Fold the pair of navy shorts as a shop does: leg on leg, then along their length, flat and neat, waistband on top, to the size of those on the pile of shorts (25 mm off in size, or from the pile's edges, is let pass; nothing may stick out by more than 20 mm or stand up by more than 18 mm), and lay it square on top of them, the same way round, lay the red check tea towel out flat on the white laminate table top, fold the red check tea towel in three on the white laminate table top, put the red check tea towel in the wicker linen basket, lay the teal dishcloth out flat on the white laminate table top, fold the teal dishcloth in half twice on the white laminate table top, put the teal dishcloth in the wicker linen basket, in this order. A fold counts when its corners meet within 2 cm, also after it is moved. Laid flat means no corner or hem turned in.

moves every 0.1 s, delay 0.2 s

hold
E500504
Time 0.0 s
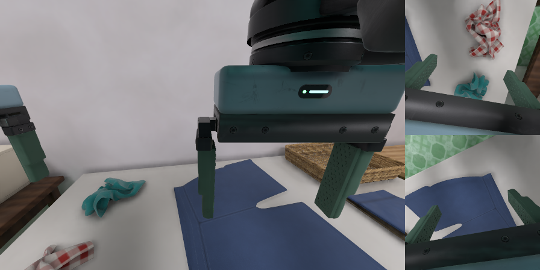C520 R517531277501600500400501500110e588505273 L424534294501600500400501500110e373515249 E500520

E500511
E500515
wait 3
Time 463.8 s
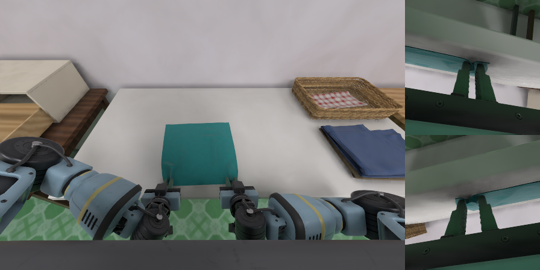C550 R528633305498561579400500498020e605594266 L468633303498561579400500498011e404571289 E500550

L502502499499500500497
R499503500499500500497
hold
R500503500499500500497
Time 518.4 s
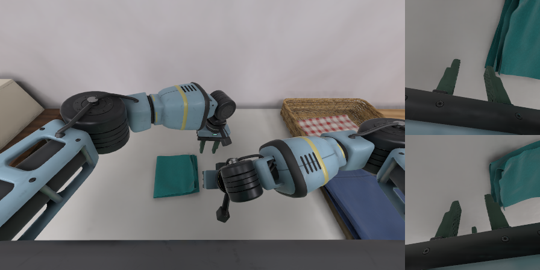C550 R510621300480590539402483491040e595560291 L505623330484598486402482491040e450550300 E500550

R485500499501500498492 L487499501502500498500
R481499499501500497500e473500509 L483499502503501497500
R479499499501500497492e470497510 L481499502503501497500
R479499499501500497500 L482500501503500497492
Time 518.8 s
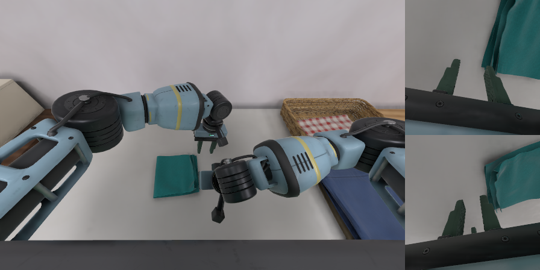C550 R506621300482590539402484490024e591561293 L502623330485598488402484490040e445549301 E500550

R480500499501500496493 L482500501503500497492e476494500
R480499499501500496500 L482500502502500497492
R479501498501500497497 L482502500501500496492
R480503498501500497500 L483504499501500496492
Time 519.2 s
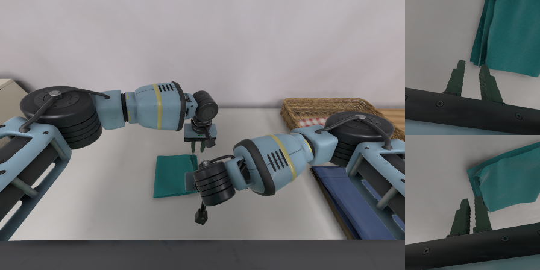C550 R498621299486590540401489490009e578560297 L495622330490599492401489490025e433547301 E500550

R480503498501500496500 L483504499501500496493
R480504498500500496500 L484505499500500496495
R481506498500500496500 L484507498500500496497
R484508498500500497500 L485510498500500497497
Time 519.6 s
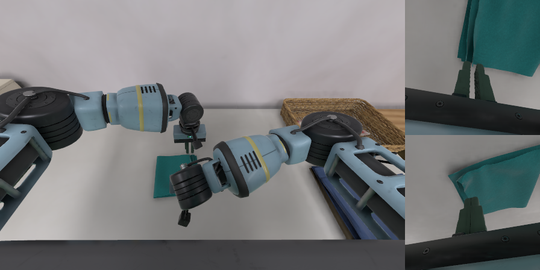C550 R489622299492590542401495490000e566561298 L486624330496600495401495490009e423547300 E500550

R489512499e484504498 L489515499
R496515500501500499500 L496519500
R505515501 L505517501
R512512501 L512511501e514504503
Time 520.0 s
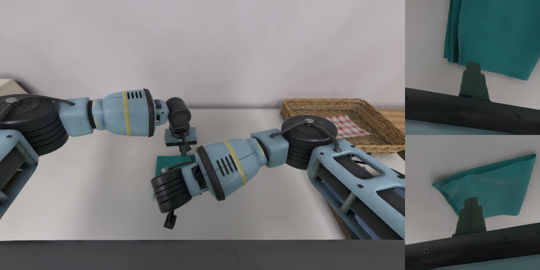C550 R482626298496591542400500490000e557563297 L480628330500600495400500490000e416550298 E500550

R517509502 L518506502
R519506502 L520502502
R516503501 L517500501
R512502501 L512500501
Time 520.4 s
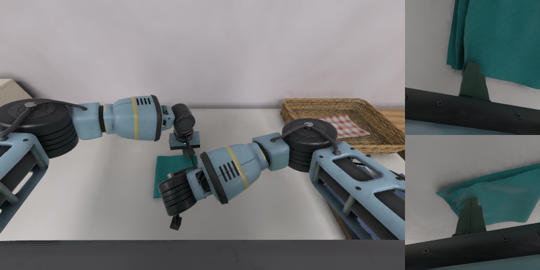C550 R486631299496590543400500490000e560565297 L485633330500600495400500490000e421553299 E500550

hold
L502500500
R500500500
hold
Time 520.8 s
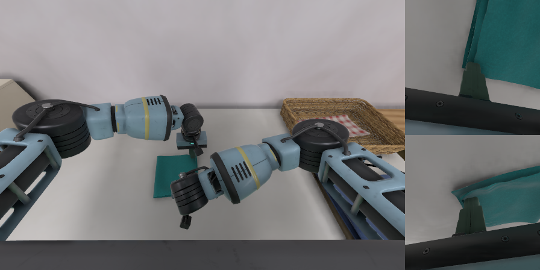C550 R491632299496590542400500490000e565566297 L490634331500600495400499490000e426554300 E500550

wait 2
R500501500
R500502500 L500502500
R501504500 L500503501
R501505500 L500504500
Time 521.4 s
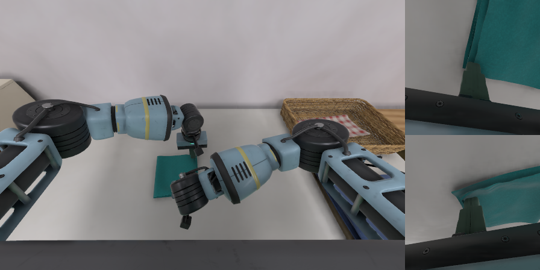C550 R491632299496590542400500490000e565566297 L490634331500600495400500490000e426554300 E500550

R500504500 L500503500
R500502500
L500502500
hold
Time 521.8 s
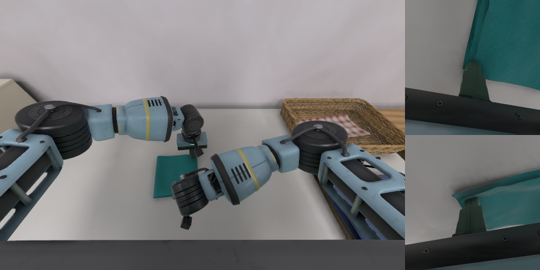C550 R491634299496590542400500490000e565567297 L490635331500600495400500490000e426555300 E500550

R500501500
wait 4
R501498501e501495502 L501499500
R502494501 L501496500
R502492500 L501494500
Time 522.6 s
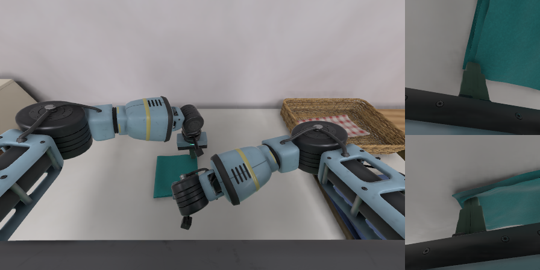C550 R491634299496590542400500490000e565567297 L490635331500600495400499490000e426555300 E500550

R501491500 L500493500
L500496500
hold
hold
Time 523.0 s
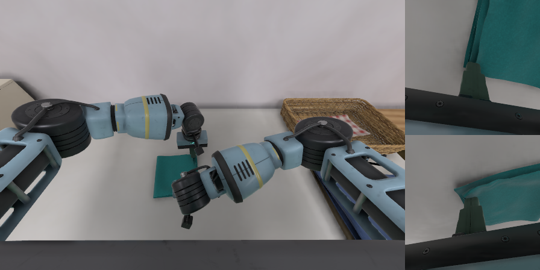C550 R492630299496590543400500490000e566564297 L490632331500600495400499490000e426553300 E500550

R500500500
L500499500500500500540
R503498499499500502500 L501498499500500501540
R507496498499500503500 L502497499500500502540
R511494497500500504500 L503495499500500504529
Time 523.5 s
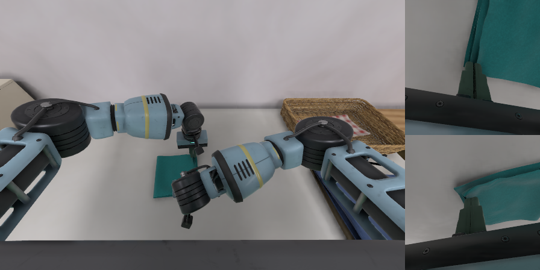C550 R492630299496590542400500490000e566564297 L490632331500600495400499490001e426553300 E500550

R514492497500500506500 L502493499499500506500
R515491496499500506500 L502492498499500506500
R515491496499500506500 L503492498500500506500
R512493497500500505500e520494497 L502494498500500505500
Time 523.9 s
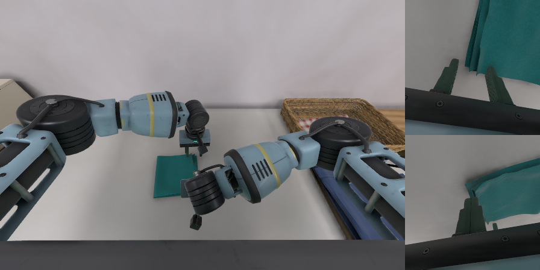C550 R496628298490590542401494490000e574564297 L491630330494600494401494490045e429552300 E500550

R509495498500500503500 L502496499499500504500
R504497499 L500498500
hold
R500500500
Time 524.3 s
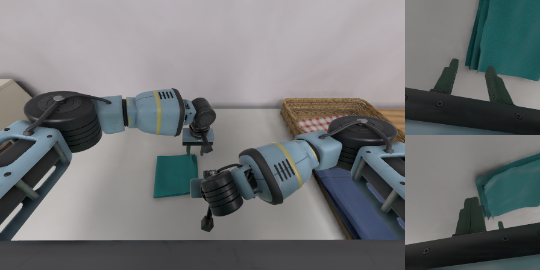C550 R502625296484590541401487490000e583562295 L492627330487599493401486490045e434550301 E500550

hold
R500500500500500501500
R500500500
R501500499 L500500499501502500496
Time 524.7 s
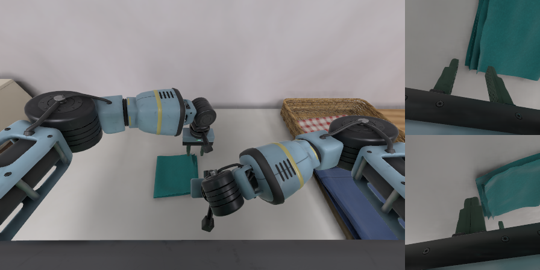C550 R502624296484590541401487490000e583562295 L492627329487599493401486490045e434550301 E500550

R502500499 L500501499501504499500
R503499498500500501500 L499501499501507499500e497496500
R504499496500500502500 L498502499501510498500
R505499496500500503500 L498503499501511498500
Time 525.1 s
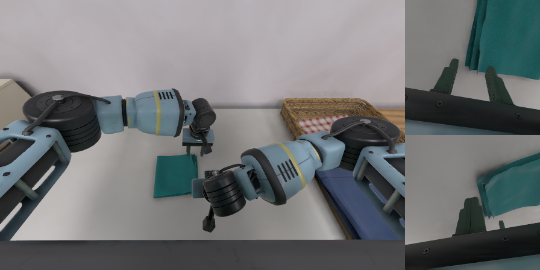C550 R502624296483590541401486491000e584562295 L492628329487599495401487494045e433550301 E500550

R505499496499500503500 L497504498502511498500
R505498496499500502500 L498503498502512498500
R505498496500500502500 L498502498502512498500
R504499497500500502500 L498505499501510498500
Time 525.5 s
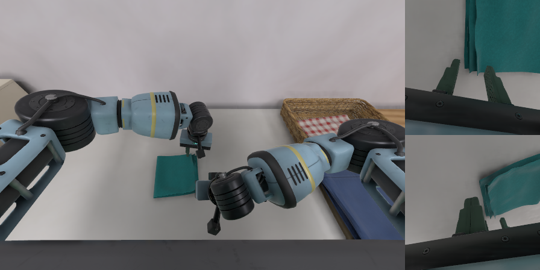C550 R504624294479589540402482491000e588562294 L491629328490599499401490511041e431549301 E500550

R502500498 L498508499500506499500
R501500499 L499510499500503499500
L500511500
L500511500
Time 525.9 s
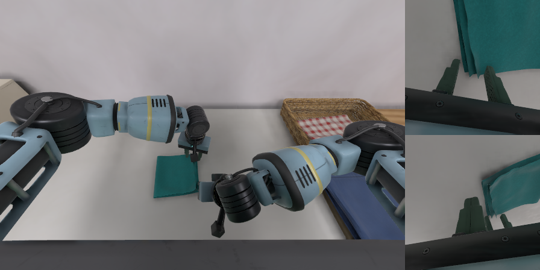C550 R506623293478589540403480491000e591563293 L491631328492600502403492523041e428550300 E500550

L500509500
L500505500
hold
L500502500
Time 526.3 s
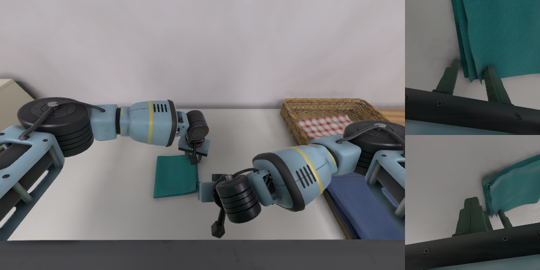C550 R506623293478589540403480491000e591563293 L490635328492600502403492523041e428553300 E500550

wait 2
L502502500500500501492
L503501499
L502501499500500501500
hold
L500501500500500501500
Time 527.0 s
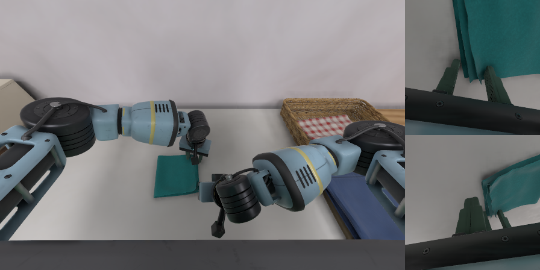C550 R506623293478589540403480491000e591563293 L491635328492600502403492523041e429553300 E500550

Le503497501
hold
hold
L500501500
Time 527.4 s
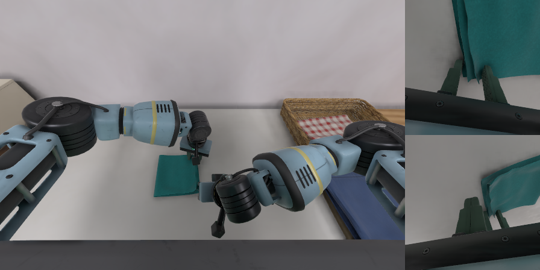C550 R506623293478589540403480491000e591563293 L491635328491600502403490523033e430552300 E500550

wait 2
L502501500500500498510
L503501499499500496500
L503500499499500495500
L502500500499500495500
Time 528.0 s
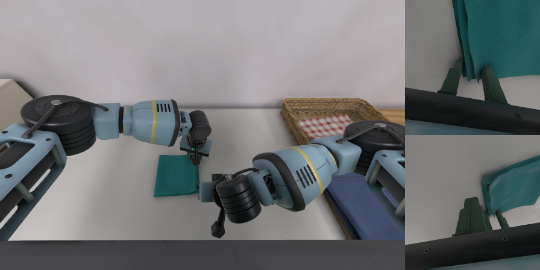C550 R506623293478589540403480491000e591563293 L492635328492600502403491523035e430552300 E500550

hold
hold
hold
hold
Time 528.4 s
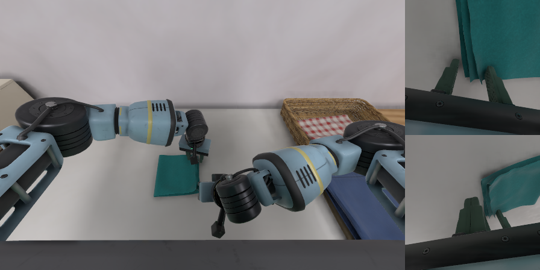C550 R506623293478589540403480491000e591563293 L493635328497600501403497524043e428553300 E500550

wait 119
R500500500500500501500 L501499500
R500500500500500502500 L501497500500498499500
R498501501501501506500 L500498501500494499500
R496502501501502509500 L499499503500491500500
R497502501501501506500 L500500502500493500500
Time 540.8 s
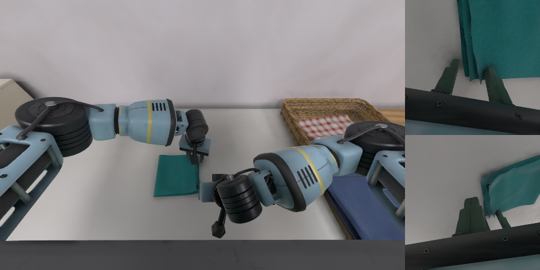C550 R506623293476588540403478491000e592563292 L493634327498600501403498522043e427553300 E500550

hold
R500500500
hold
R500500500500501501530 L500500500500499500493
